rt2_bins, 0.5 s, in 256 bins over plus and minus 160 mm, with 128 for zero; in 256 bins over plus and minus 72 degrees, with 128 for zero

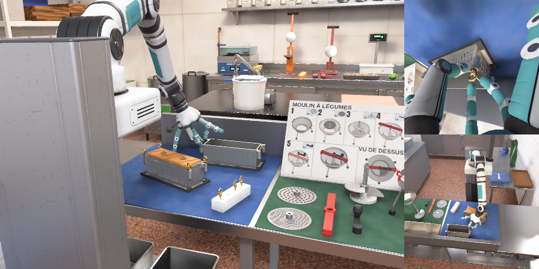R 719 28 104, 23 -41 -88, 97 14 19, 31, tips 0 -23 147, 112 -37 129, 14 19 147, -14 18 147, -113 -37 129. Base. Camera -588 -529 552, 88 37 -29, 38 -92 -2

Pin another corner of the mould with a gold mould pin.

0 101 149 177 160 122 103 205 128 128 128 128 128 128 128 128 128 128 128 128 128 128 128 128 128 128
